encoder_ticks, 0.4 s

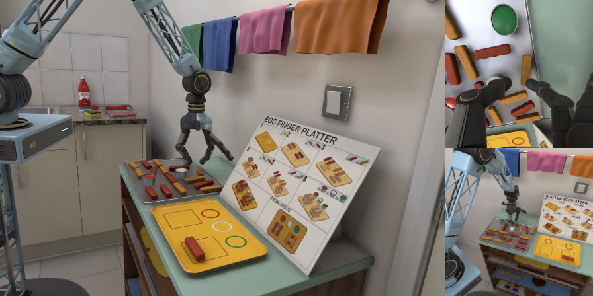R joints -2 33 14 114 -15 34 19, 648 135 927, 2 0 -100, 99 12 2, 26, tips 0 -26 176, 30 125 157, 0 23 178, -30 124 157. Torso joints 519. Camera 673 -961 1277, 6 96 -27, 100 -5 5
2030,2420,2212,3340,1880,2438,2264,26,0,-26,176,30,125,157,0,23,178,-30,124,157,519

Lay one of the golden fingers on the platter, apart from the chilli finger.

2021,2432,2211,3332,1881,2432,2272,25,0,-25,175,30,124,157,0,23,178,-30,124,157,519
